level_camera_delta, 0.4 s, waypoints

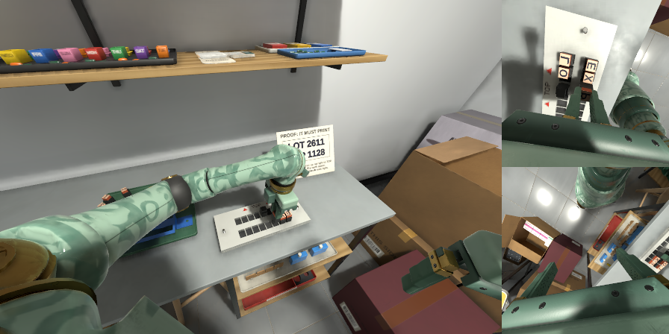R 287 286 50, 0 100 -1, -90 0 43, 110. L 84 460 320, -1 100 0, 33 0 -94, 17. Base. Head 26 40. Camera 1343, 0 64 76, 100 0 0

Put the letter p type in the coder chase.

R500500500501500500500 L501521500500499499483 B500500500 E499500
